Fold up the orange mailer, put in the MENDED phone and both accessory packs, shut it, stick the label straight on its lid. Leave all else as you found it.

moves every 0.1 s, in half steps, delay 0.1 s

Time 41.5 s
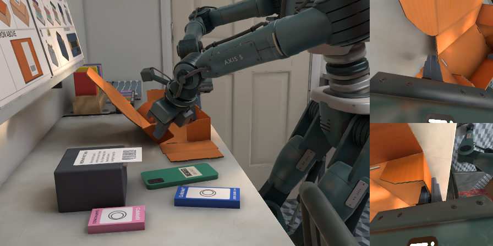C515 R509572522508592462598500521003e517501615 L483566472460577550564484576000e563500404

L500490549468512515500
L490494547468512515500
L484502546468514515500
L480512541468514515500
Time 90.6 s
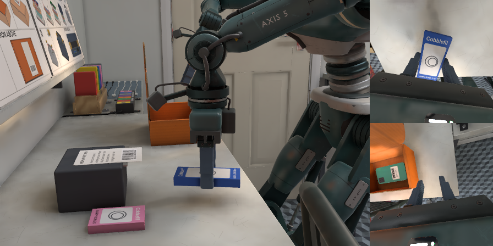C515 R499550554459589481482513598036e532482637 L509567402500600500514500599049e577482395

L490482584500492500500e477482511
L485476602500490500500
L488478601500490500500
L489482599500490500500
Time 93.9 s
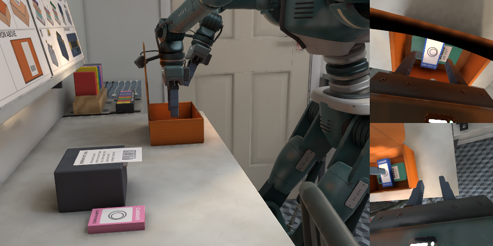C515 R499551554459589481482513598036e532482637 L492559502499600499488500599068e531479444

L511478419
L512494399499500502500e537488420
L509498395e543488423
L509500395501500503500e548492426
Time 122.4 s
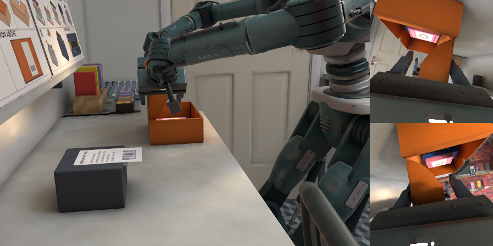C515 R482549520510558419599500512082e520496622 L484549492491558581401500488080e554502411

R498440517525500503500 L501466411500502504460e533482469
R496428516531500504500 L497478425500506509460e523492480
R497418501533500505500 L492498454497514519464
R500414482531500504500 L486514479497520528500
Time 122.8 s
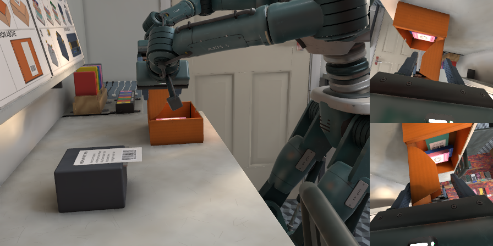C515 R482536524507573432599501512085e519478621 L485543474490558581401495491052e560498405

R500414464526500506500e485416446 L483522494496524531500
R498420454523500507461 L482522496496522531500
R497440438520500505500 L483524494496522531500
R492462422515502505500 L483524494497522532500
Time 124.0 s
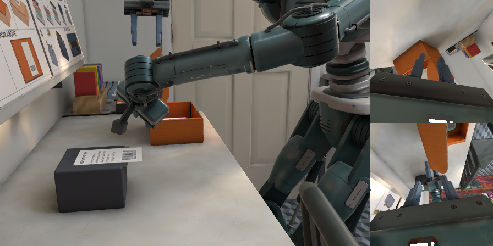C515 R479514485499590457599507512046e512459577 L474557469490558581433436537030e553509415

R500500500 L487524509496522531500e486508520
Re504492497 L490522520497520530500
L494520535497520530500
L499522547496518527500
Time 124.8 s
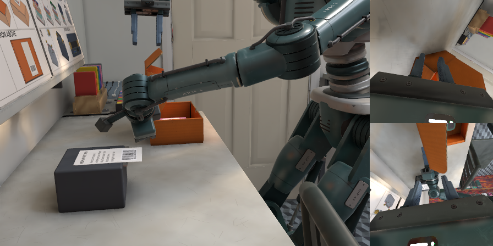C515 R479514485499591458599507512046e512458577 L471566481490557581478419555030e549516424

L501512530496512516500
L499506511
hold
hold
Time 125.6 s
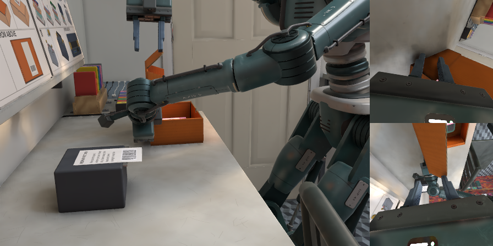C515 R480519486499590457599507512046e512459578 L472569488490558581493418558030e548518426

R512540504 L507500504
R514536503 L505500503
R525530503
R536528504
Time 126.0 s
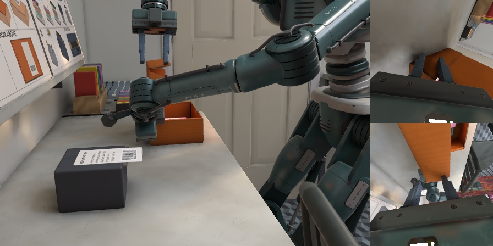C515 R484527486499590457599507511046e511461579 L473569489490558581493419558030e549519425

R544528506
R545530504
R543534503
R540538504
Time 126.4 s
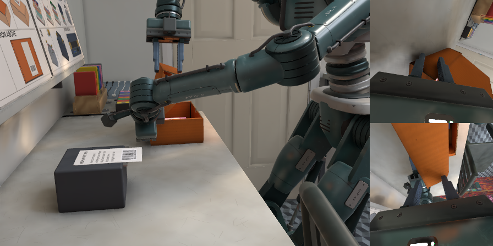C515 R493533488499590457599507511046e511460581 L473569489490558581493419558030e549519425

R538540503501500507500
R535540502500500513500
R529538501498500526500e520448463
R522536500497500532500e534432441
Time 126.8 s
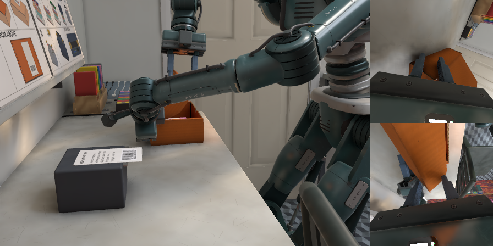C515 R500540488493590457598513511047e512458580 L473569489490558581493419558030e549519425

R515532501497498528500e526454448
R506528501498500517500
R493524501499500506497
R487524500502500501496e487526500
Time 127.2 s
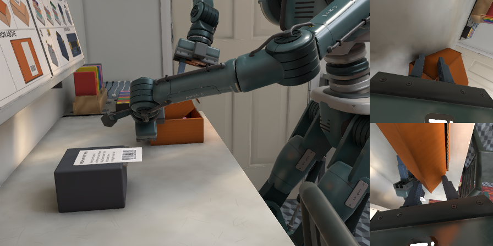C515 R504547489478586455595530511047e517449571 L473569489490558581494418558030e549518425

hold
R489508499
R491504500499502502500
R491502500
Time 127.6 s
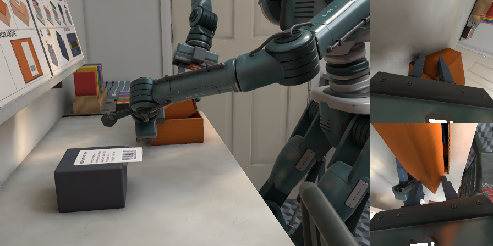C515 R503549489478587455595530512044e515452571 L473569489490558581493418558030e549518425

hold
R491500500502502501503
hold
hold
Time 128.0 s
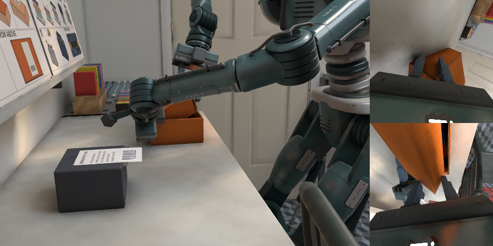C515 R502549489479587455595530512047e515452571 L473569489490558581493418557030e549518425

hold
R495508502500500509500e490522511
R496514503498500517500e481540520
R498518504497500523500e479548514
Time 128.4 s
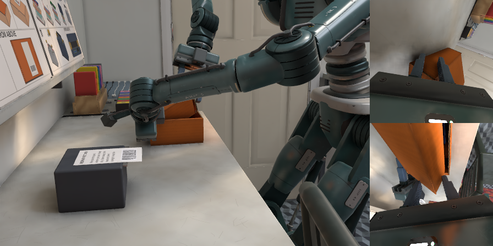C515 R503550489476586455594533512048e514453571 L473569489490558581493418557030e549518425

R499516502498500526500
R502516501498502526500
R502514501497502525500
R500508500496502516500
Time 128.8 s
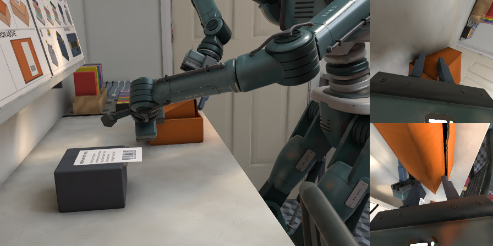C515 R504553489462580453587548512047e511462573 L473569489490558581493418558030e549518425

hold
hold
R492500498501502503500
hold
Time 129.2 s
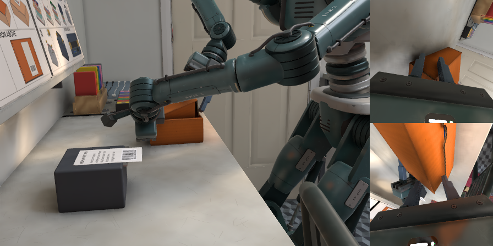C515 R505554489459577452585552511047e510465573 L473569489490558581493418558030e549518425

hold
R502502501500502491505
R510504503502502479511
R511502501503502472500
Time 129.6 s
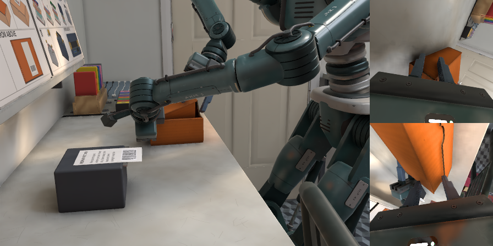C515 R506555490462580453587548511052e510465573 L473569489490558581493418558030e549518425

R511502501504500469505 L501496494499502502500
R511506501503500466500e502494505 L497478461491508509500
R509510500503500466500e496512513 L494458426481514515503
R509516500503500468500e493522510 L494454412476516517500e503446463
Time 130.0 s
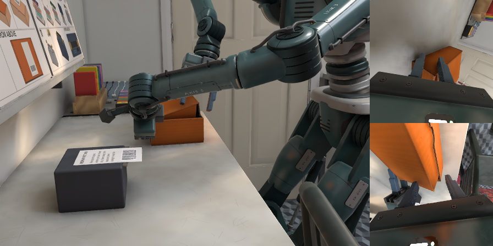C515 R508555490481587455596527512062e511461574 L473566483490561579499421561031e549517423

R507520499503500472500 L497462420473518514500
R504524500503500481500 L501472436471522508500
R504526502503500490500 L505484449471524504500
R502516501 L508492457470524503500
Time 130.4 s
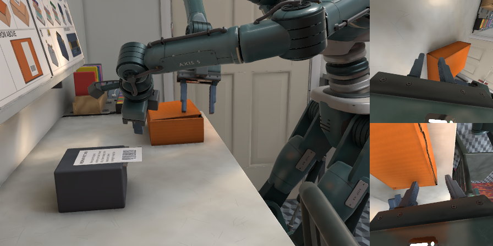C515 R509559490496590457599510513062e509466576 L473559467495575566515435575033e549507418

R502502501501500498500 L507494459470524503500
R502480501 L509494460471524506500
R496460504500500500460 L509494460471524506500
R473456522507500499460 L508496462471522508500
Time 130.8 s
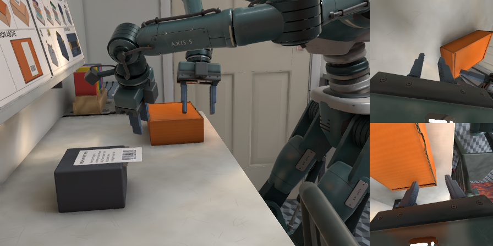C515 R510558490498591458599509513062e509467576 L475557459503588548531454583033e547501418

R453464546513500497460 L507496463471524510500
R435474564518502495460 L507498463471524510500
R426480573520502496460 L505496467472524511500
R424482576521500497466 L507496468473522514500e511476483
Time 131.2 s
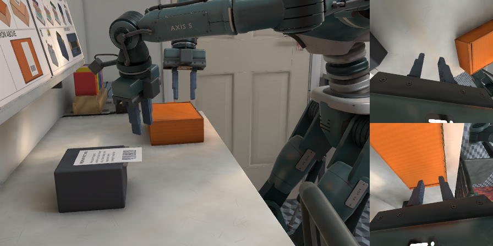C515 R499551500499594467599506513029e510465584 L476557451503596528548475584033e547496417

R423482578522500495500e505498522 L506496470475522514500e514474485
R422482577522500495500 L508496470475524514500
R427484571521502497500 L507498472474524516500
R457492546514502498500 L506500474476524517500
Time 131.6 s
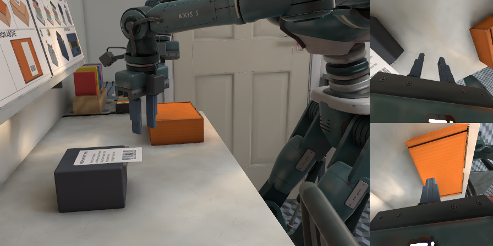C515 R482547516502598482599501513000e510465590 L478556444495600509564496577033e550491413

R485496517 L506498474477524520500
L506498474479524521500
L506498474479522521500
L505498476480522522500
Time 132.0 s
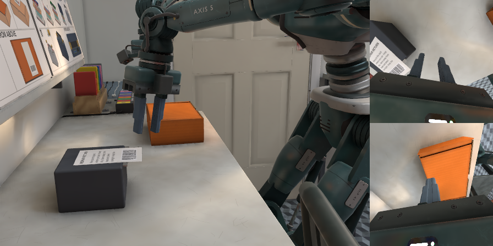C515 R478546520502599486599500512000e510465591 L479555439481598494575519563033e555489408

L506498474482524522500
L507498472481524524500
L509498473483522525500
L508498470485522526500
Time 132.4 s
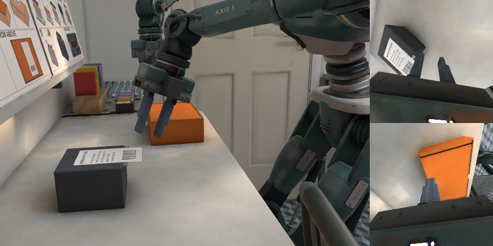C515 R478546520502599486599500512000e510465591 L481555433462591485579540545033e562489403

L509498469486524524500
L511498465488524525500
L510496462489524528500
L511496456490524529500
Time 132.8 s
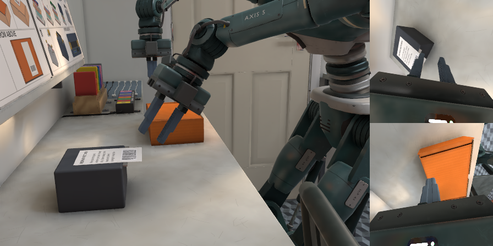C515 R478546520502599486599500512000e510465591 L483554425440579484575562524033e577490395

L513496451490522529500
L514496444492522530500
L515496447493522528500
L511498465496514518500
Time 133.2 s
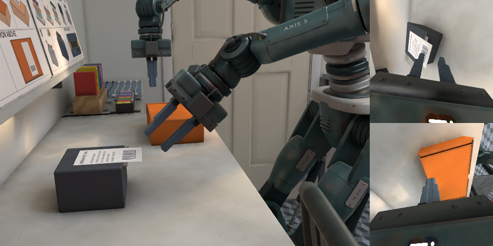C515 R478546520502599486599500512000e510465591 L485553415425565490565576510033e589491392

hold
hold
hold
L479512498500498500497
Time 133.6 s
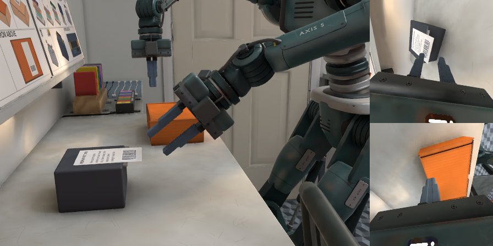C515 R478546520502599486599500512000e510465591 L486553412421561492561579506033e594491391

L459524498
L454522498500498500494e450506511
L463512497e462498508
L479502497e479500505
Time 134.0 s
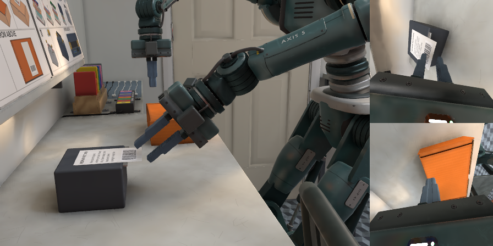C515 R478546520502599486599500512000e510465591 L479557412421561492561579507024e587493392

L494502499e495502502
Le500502500
L500500500500500500476
L500498500
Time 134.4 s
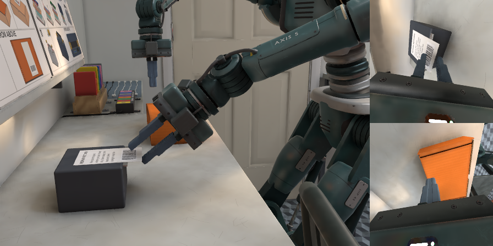C515 R478546520502599486599500512000e510465591 L477557412421561491561579507020e585493393

hold
hold
L498502499
L500482500
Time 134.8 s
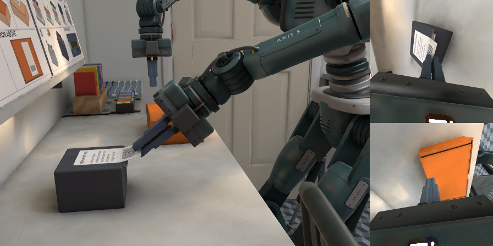C515 R478546520502599486599500512000e510465591 L477556412421560491560580507004e585493393

L502454501
L508440502
L506428501
L503428499
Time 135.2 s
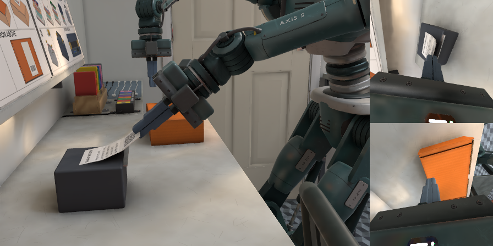C515 R478546520502599486599500512000e510465591 L478544412421561491560579507000e589488392

L501434498
L500458500
hold
L500500500
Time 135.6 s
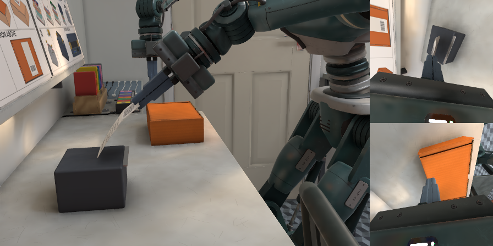C515 R478546520502599486599500512000e510465591 L478535412421561492561579507000e591486391

hold
L501500507
L508492542
L515484583
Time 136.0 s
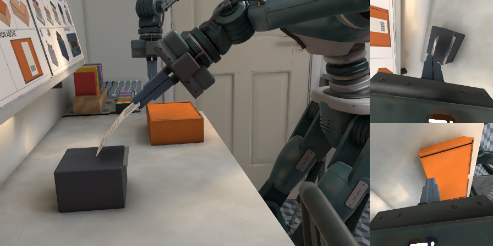C515 R478546520502599486599500512000e510465591 L479534415421561492561579507000e590486391

R500500500 L517482605
L517488606e454496511
L517494605501498498500e443494516
L517498606e434496521
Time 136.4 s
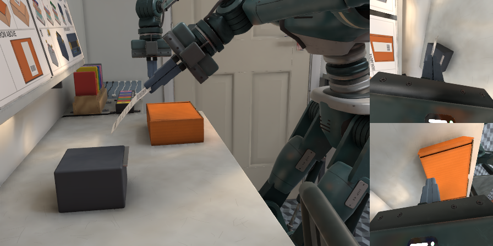C515 R478546520502599486599500512000e510465590 L482531437422561491561579508000e581485393

L517502606500498500500
L517506605
L519508605
L518508607
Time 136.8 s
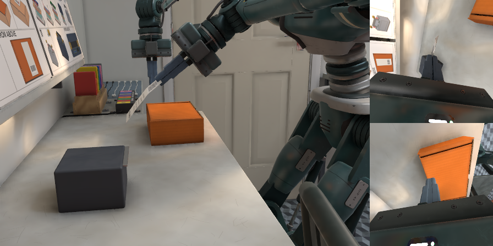C515 R478546520502599486599500512000e510465590 L486532460422561490561579508000e565487401

L517506606e414510565
L517506606e415506572
L517508605500500500500
L517510605
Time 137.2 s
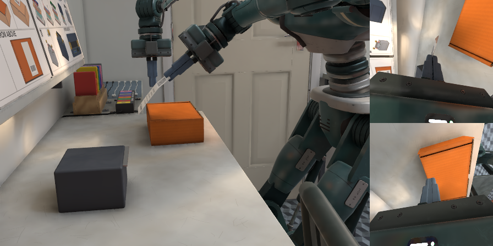C515 R478546520502599486599500512000e510465590 L489534480422561490561579508000e551488411

L517506605
L519510605e440516604
L517512605500498500500e448518606
L516512599e458514602
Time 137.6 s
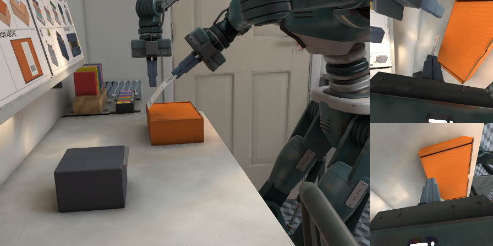C515 R478546520502599486599500512000e510465590 L493535503422561490561579508000e537492431

L511506563e478512563
hold
hold
hold
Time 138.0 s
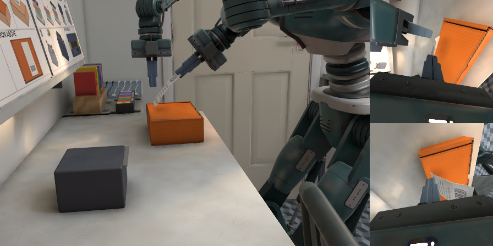C515 R478546520502599486599500512000e510465590 L495536514422561489561579509000e531495445

L493514496500502500500
L490528493
L500536496500502500500
R502504496 L513536502500502500500
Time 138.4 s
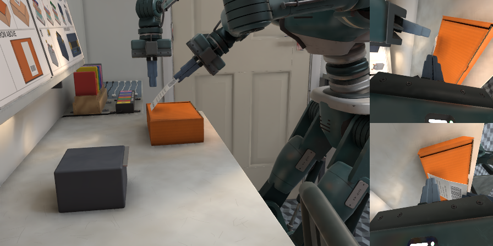C515 R478546520502599486599500512000e510465591 L493540513422561490561579509000e531496444

R508518479508498502500 L522538504
R515532461517498502500 L525538503
R518540451519498503500 L524538501
R516542459517498502500 L520538501
